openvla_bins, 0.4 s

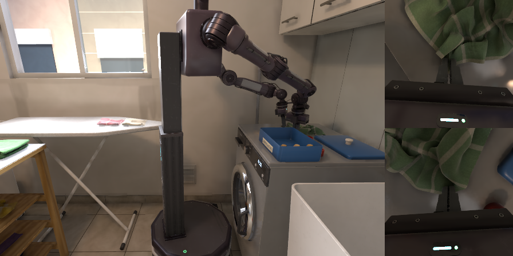R 606 31 1202, 7 93 36, 64 23 -74, 1. L 607 -18 1354, 18 96 20, -47 26 -84, 4. Base. Camera 407, 0 -95 -30

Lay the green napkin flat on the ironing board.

129 123 127 128 128 128 0 128 123 127 128 129 127 0 128 128 128
